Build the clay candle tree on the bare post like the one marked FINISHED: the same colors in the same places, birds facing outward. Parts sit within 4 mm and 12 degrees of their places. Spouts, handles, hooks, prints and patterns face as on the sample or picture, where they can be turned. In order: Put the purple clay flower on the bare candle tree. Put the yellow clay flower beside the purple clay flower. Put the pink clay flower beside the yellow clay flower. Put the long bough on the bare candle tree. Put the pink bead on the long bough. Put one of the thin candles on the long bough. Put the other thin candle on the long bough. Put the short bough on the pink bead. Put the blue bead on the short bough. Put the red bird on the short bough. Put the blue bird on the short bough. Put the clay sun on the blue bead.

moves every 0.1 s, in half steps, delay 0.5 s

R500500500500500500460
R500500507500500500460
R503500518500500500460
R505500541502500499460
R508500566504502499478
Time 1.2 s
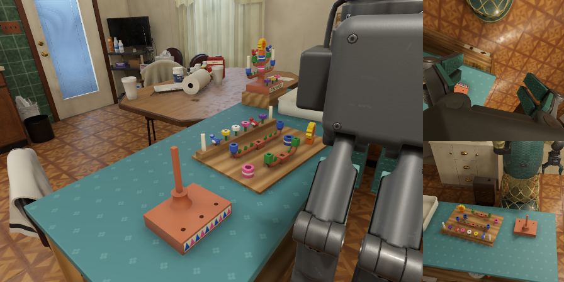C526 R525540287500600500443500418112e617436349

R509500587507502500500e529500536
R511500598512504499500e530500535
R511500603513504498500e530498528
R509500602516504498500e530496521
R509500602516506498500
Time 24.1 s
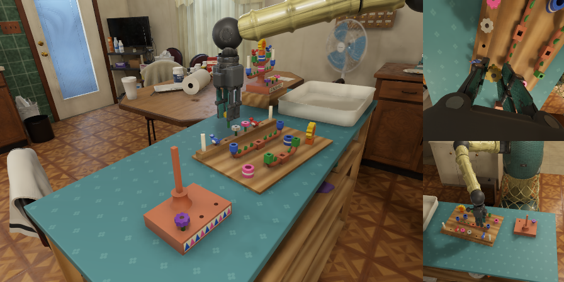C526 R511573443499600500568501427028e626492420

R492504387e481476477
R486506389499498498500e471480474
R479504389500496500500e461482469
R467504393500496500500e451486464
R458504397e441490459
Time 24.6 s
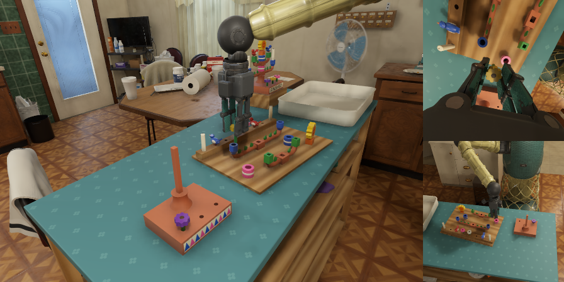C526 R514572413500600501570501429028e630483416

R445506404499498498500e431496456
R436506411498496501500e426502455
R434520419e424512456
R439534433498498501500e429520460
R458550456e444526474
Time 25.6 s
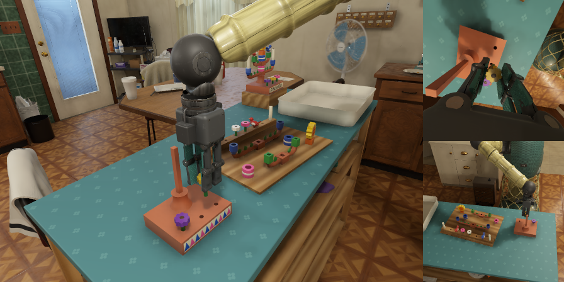C526 R492579363501600500574499433028e601479396

R500500500
hold
hold
hold
R500502500
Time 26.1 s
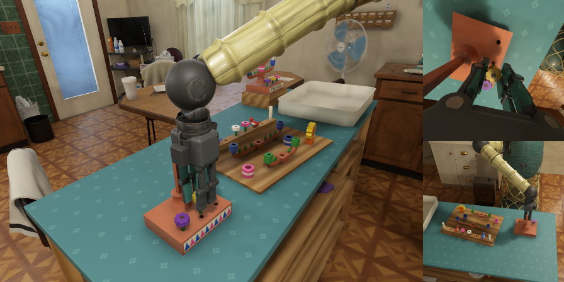C526 R490587361500600500574500433028e596483394

R500506500
R500510500
R500512500
R500512500
R500512500
R500510500
R500514500
R500516500
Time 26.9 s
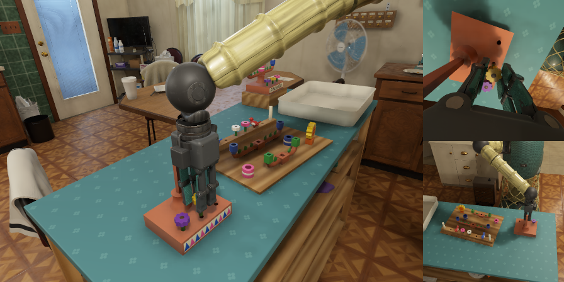C526 R490589361500600499574500433028e595484394

R500512500
R500510497
R499510498
R499508498
hold
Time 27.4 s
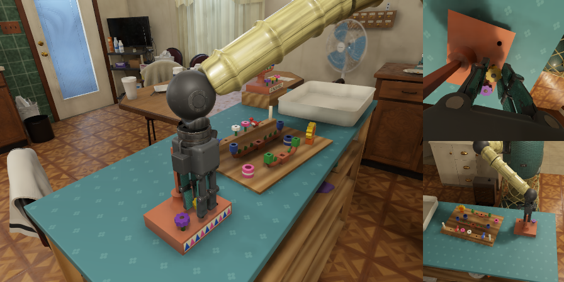C526 R490592361500600499574499433028e594485395

R500500500501500502500
hold
hold
R499500498500500500516
hold
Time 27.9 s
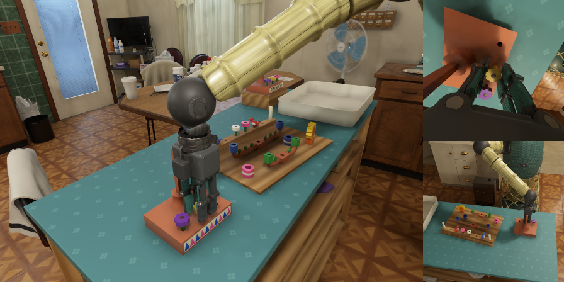C526 R490594361500600500574500433028e594486394

hold
hold
R503494500
R503482500e508496504
R502462499e512488503
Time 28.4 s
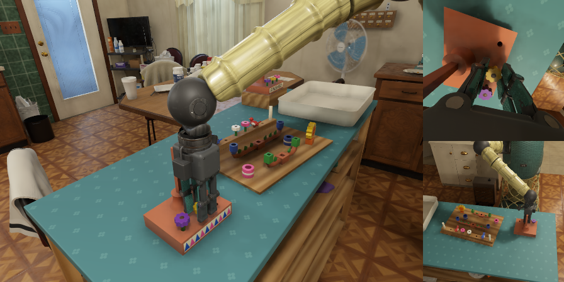C526 R490595361500600500574500433031e594486394

R501438502e519476499
R506416508e529466499
R512402516e537462503
R521400529e547462510
R531410547e556466516
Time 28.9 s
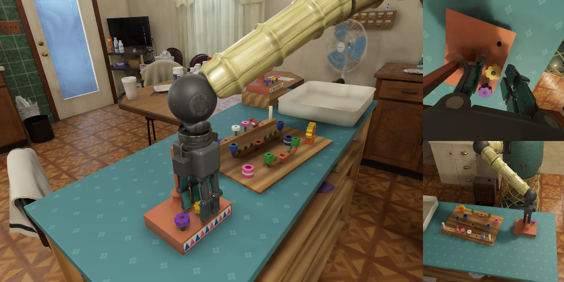C526 R490592361500600500574500433044e594485395

R542426561e563474526
R551442574e569482534
R557464582500502500500e571492540
R559482588e570502543
R560496590500504497503e569506541
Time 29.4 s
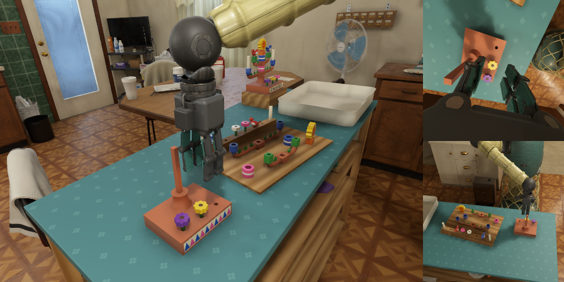C526 R494569366499600500574501433044e603476395

R560504590e565510539
R558510591502502499500e563516539
R555514593500504500500e561520537
R550514597500504500500e556520533
R546514598e549522531
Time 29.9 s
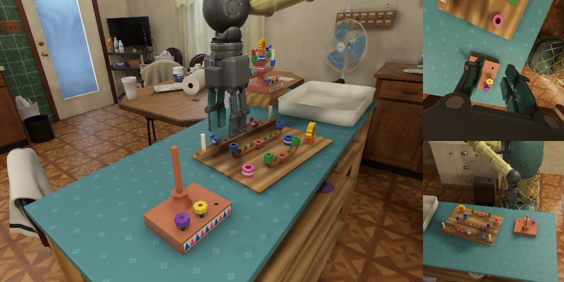C526 R510558390499600500573500431047e626473407

R541514598502502499500e541524530
R535518600502504499500e534528527
R528518603e525528524
R521518604500504500500e512530521
R512518605e503530518
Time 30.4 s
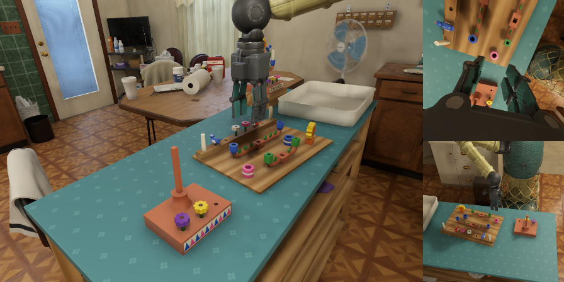C526 R523561413499600500571500430047e640477415

R504520605502504499500e491532514
R494522605e478532511
R487524605503502500500e467536509
R484532598e460540509
R484546583
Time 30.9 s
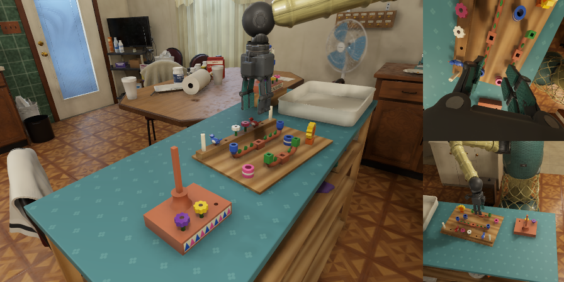C526 R531566440500600499569500427047e648485423

R484556561
R490560534501502502500
R495550514
R498532501
R498516497
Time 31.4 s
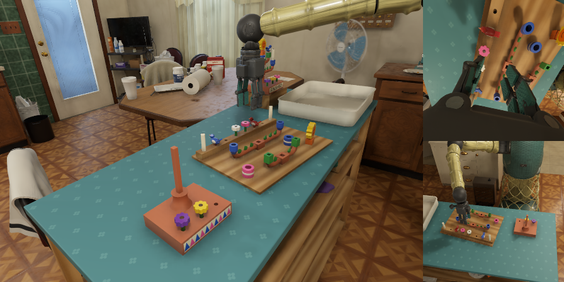C526 R529575470500600499568499426047e639497426

R498506497
hold
hold
hold
R502510499
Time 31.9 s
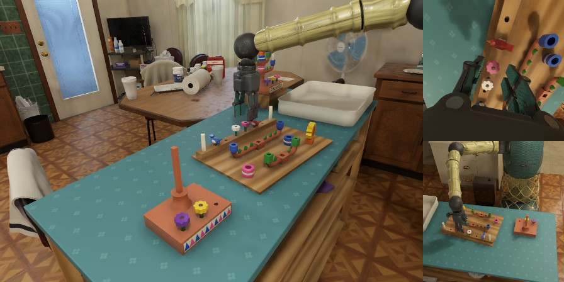C526 R528586475500600500567500426047e636503428

R502522499502498499500
R500532500e497518507
R499532498500498500500
R500526500
R499514498
R499504498
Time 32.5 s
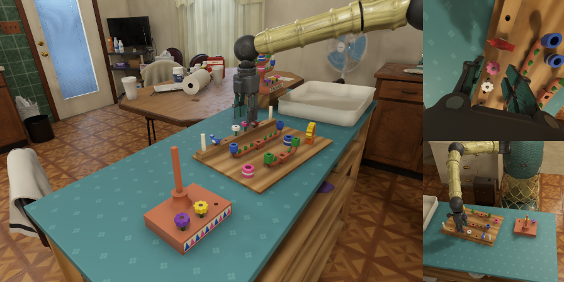C526 R528588475500600500567500426047e636503428

hold
R500498497500500500478
hold
hold
hold
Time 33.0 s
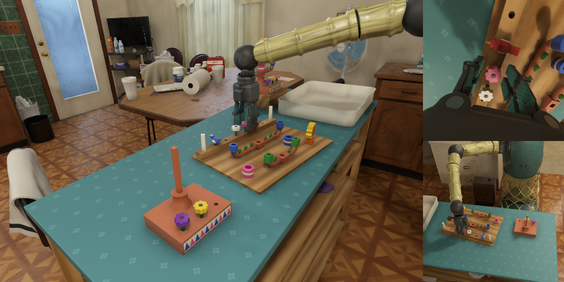C526 R528594475500600500568500427047e635507429

R500500500
R500500500500500500495
hold
hold
R499490498
R500482497
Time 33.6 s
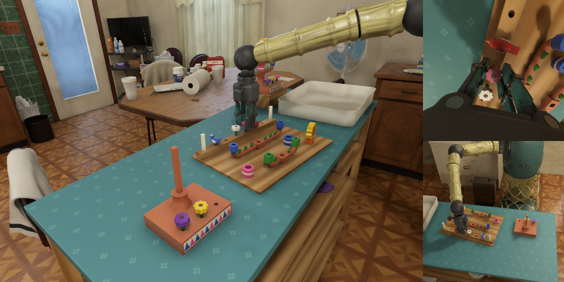C526 R528594475500600500568500427028e635506429

R502474499
R500468497
R498452494
R495438486
R490432458e506468488
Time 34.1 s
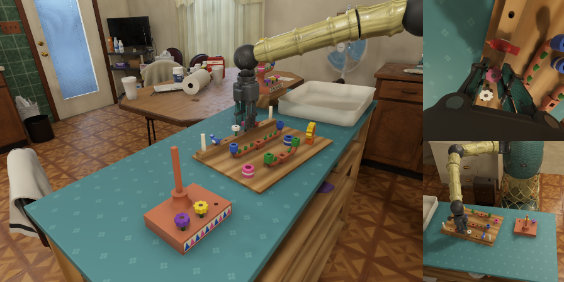C526 R528593475500600500568500427028e635506429

R480438428e505464486
R473454408e500462483
R471470398499498498500e496464481
R470486393499496498500e487472482
R469494392e484474482
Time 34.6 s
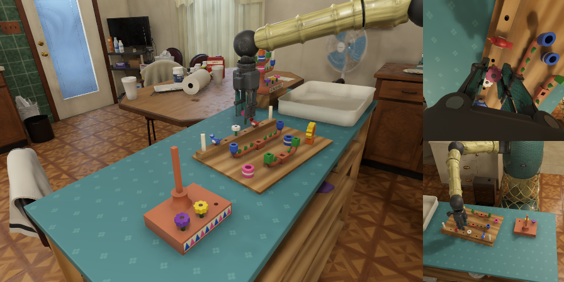C526 R528581473500600500568500427028e636501427

R470500391500496500500e482478481
R470502391e478478479
R469500392497498500500e472480478
R469502392497498500500e468480476
R469504392498496501500e465482476
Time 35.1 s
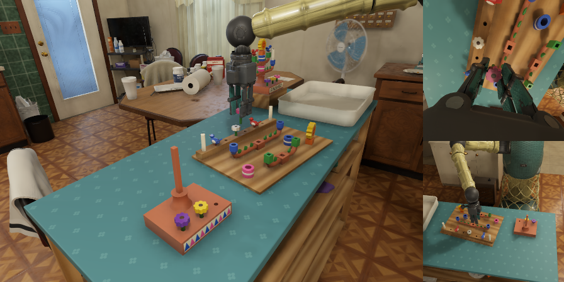C526 R520573445500600501569500428028e635490422

R469504392500496500500e464482474
R470502393e460484472
R469504392500498500500e458484469
R470508391498496501500e455486466
R470512393e454488464
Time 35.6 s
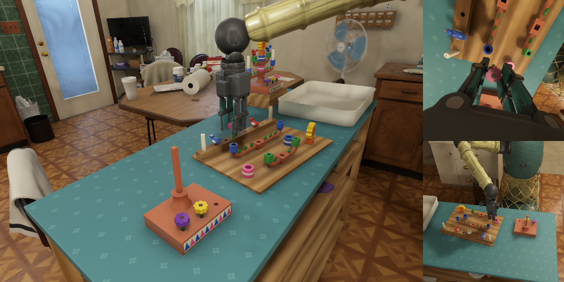C526 R512573419500600500571500430028e629485417

R472522399497498500500e451496466
R473532408500498500500e451502469
R481542432500498500500
R490546458
R496536481
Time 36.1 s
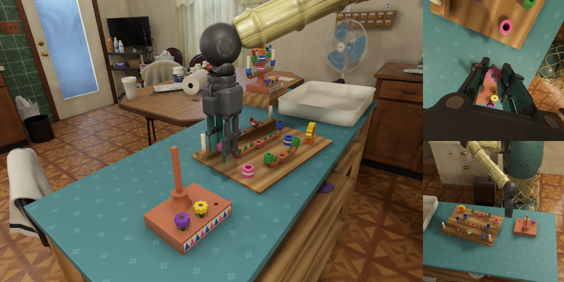C526 R504575390500600501573500432028e618480408

R498524494
R500512500
hold
hold
hold
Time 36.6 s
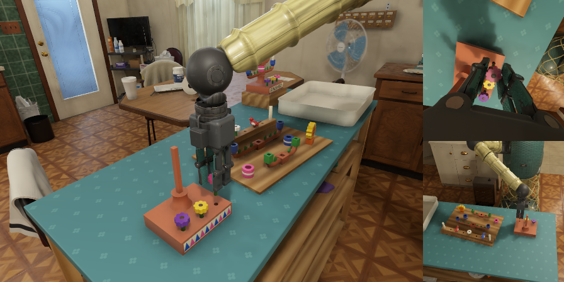C526 R498586371501600501574500433028e605482401

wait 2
R499504498
R499508498
R500512500
R500512500
R500510500
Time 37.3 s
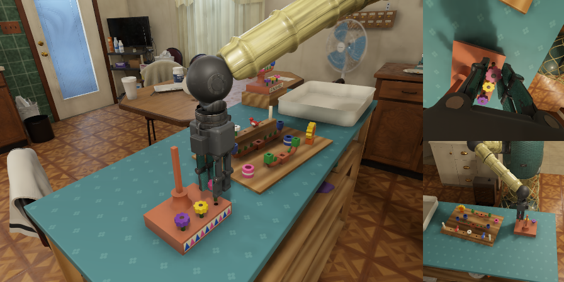C526 R498587371500600500574500433028e605482401

R500510500
R500512500
R500516500
R500512500
R500510500
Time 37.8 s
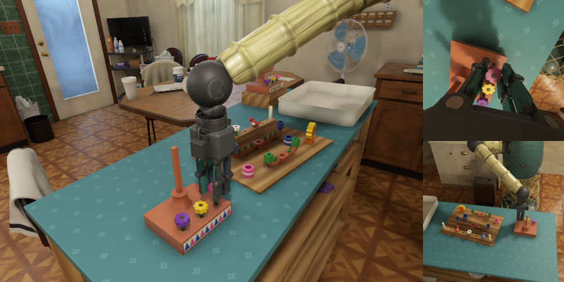C526 R498590371500600500574500433028e604483401

R499510498e497510507
R499512498
hold
hold
R500500500
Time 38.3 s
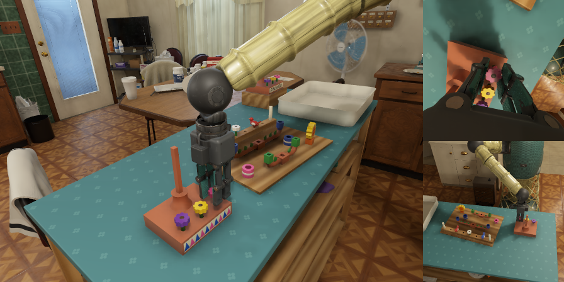C526 R498593371500600500574500433028e603485401

hold
hold
hold
hold
R500502500
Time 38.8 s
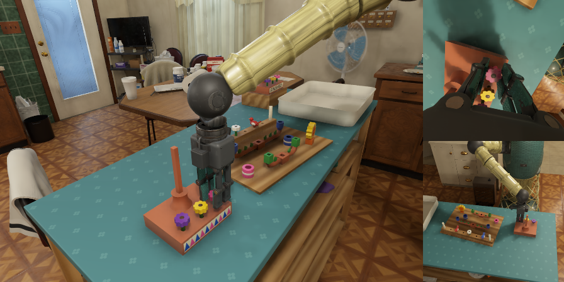C526 R498595371500600500574500433028e602486402

hold
hold
R500502500500500500516
hold
hold
hold
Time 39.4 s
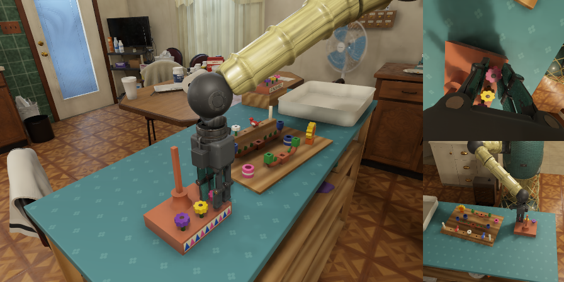C526 R498595371500600500574500433028e602486402

R500494500
R500484500
R501470502
R506448508
R515436524
R527436552e552480521
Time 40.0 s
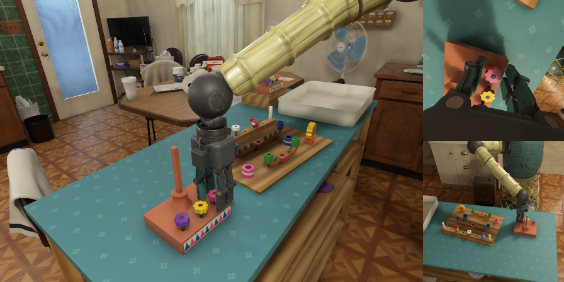C526 R498595371500600500574500433044e602486402

R540450572e565490535
R548464586500502500500e568496540
R550478590500504500487e567500538
R550488593e563506536
R550494593502504499500e562510534
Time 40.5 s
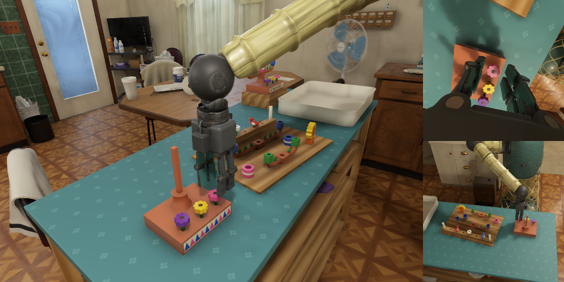C526 R500585374500600500574500433044e607481402

R550496593e559512534
R551498594500504500500e559512531
R550498593500504500500e558514529
R551498591502504499500e556516526
R550498593502504499500e552516524
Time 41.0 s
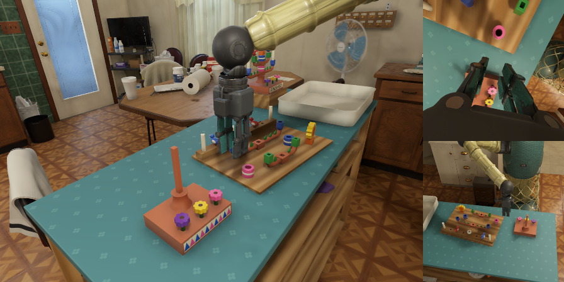C526 R512576396500600500573500431031e625480412

R551498594e551518523
R550498593500504500500e550518521
R551502591e547520520
R551508591502504499500e541522520
R547516589e537524517
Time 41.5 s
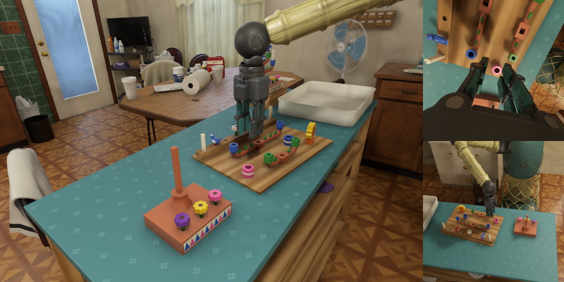C526 R526576421500600500570500429031e641484421

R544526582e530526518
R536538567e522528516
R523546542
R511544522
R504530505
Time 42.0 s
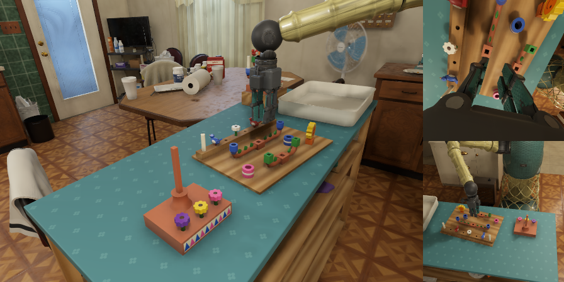C526 R540576447500600500568500427031e655490426

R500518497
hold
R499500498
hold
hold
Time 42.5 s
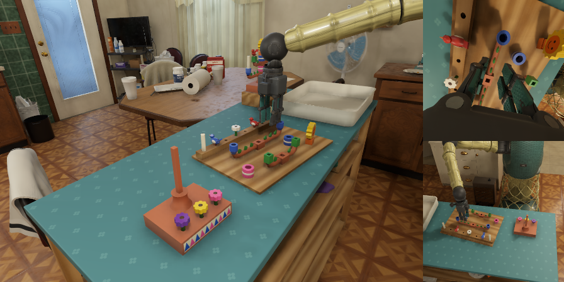C526 R548587462500600500568500426031e659497430

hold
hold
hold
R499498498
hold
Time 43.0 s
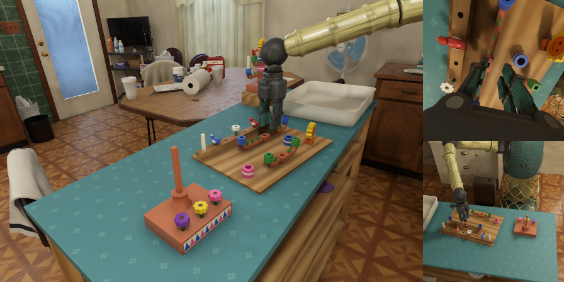C526 R548589462500600500568500426031e659497430

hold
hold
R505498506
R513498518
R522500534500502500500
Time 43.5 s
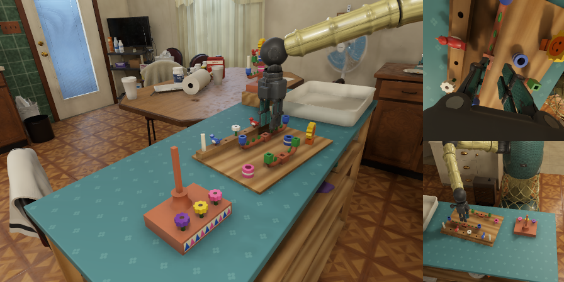C526 R548589462500600500568500426031e659497430

R528500546e521518509
R530500548500502500500e523516508
R528500542
R520498528
R511496515
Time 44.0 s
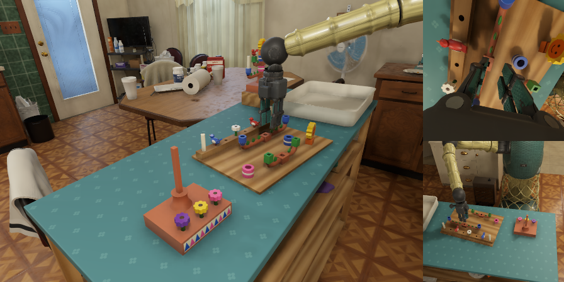C526 R549589464500600500568500426031e660497431

R504498505500500500500
hold
hold
hold
R499510498
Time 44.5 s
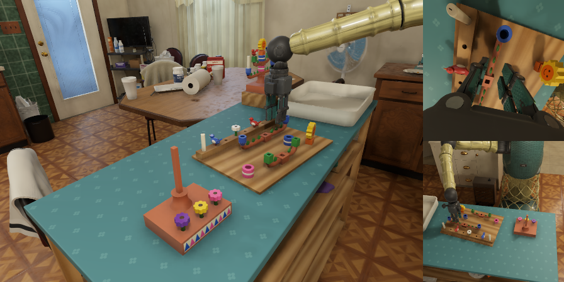C526 R556589475500600500567500425031e664500432

R500524500
R500542500
R500552500
R499550498e496524508
R499540498
R502528499
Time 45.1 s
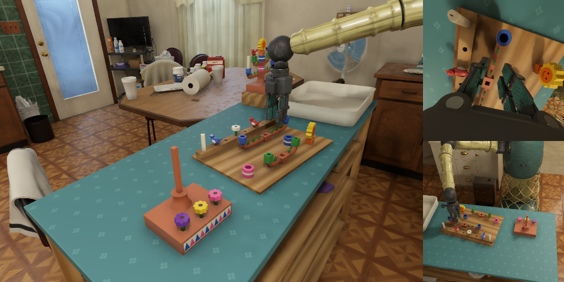C526 R557590476500600500567500425031e664501432

R499516498
hold
hold
R502498499500500500481
hold
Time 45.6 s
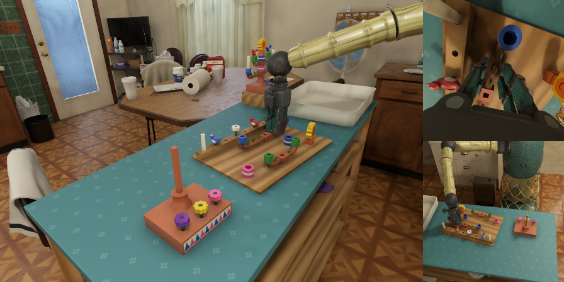C526 R557603476500600500567500425031e662506434

hold
hold
hold
hold
hold
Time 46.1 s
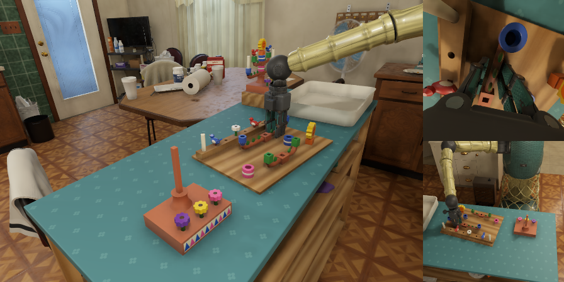C526 R557604476500600500567500425031e662506434

hold
R499488498500500500495
R499476498500500500504
R497452492
R493430487
R481414474e503468488
